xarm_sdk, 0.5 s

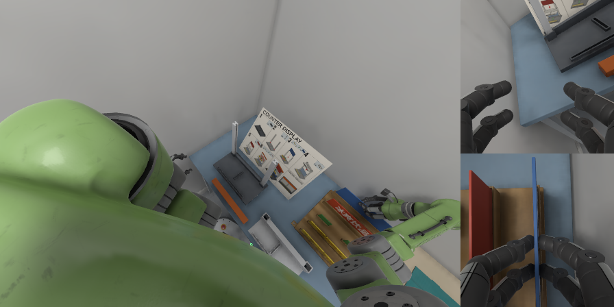R 515 -446 101, 13 31 -94, 92 -39 0, 0, tips 18 -8 146, 18 7 147, -18 7 146, -18 -8 146. L 271 400 128, 82 -25 -52, -52 -70 -49, 57, tips 19 36 146, 18 -36 146, -18 -36 147, -18 36 146. Base. Camera 90 31 842, 43 24 -87, 49 -87 0
right.set_servo_cartesian([515.5, -446.4, 101.3, -180.0, -20.0, 67.1])
right.set_gripper_position(0)
right.move_thumb(18.4, -8.0, 146.5)
right.move_index(18.4, 6.9, 146.6)
right.move_middle(-18.4, 7.3, 146.3)
right.move_ring(-18.4, -7.7, 146.4)
left.set_servo_cartesian([271.0, 399.5, 127.6, -136.7, -44.6, -70.3])
left.set_gripper_position(381)
left.move_thumb(18.8, 36.2, 146.3)
left.move_index(18.4, -36.4, 146.4)
left.move_middle(-18.4, -36.2, 146.7)
left.move_ring(-18.4, 35.8, 146.3)
base.move(0.0, 0.0, 0.0)

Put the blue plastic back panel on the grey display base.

right.set_servo_cartesian([515.2, -446.2, 121.9, -180.0, -20.0, 67.1])
right.move_thumb(18.4, 17.9, 130.0)
right.move_index(18.4, -29.5, 120.2)
right.move_middle(-18.4, -28.6, 120.8)
right.move_ring(-18.4, 28.8, 120.7)
left.set_servo_cartesian([271.1, 399.4, 127.7, -136.7, -44.7, -70.3])
left.set_gripper_position(384)
left.move_thumb(18.8, 36.3, 146.3)
left.move_index(18.4, -36.1, 146.3)
left.move_middle(-18.4, -35.9, 146.6)
left.move_ring(-18.4, 35.7, 146.4)
base.move(0.1, 0.0, 0.0)
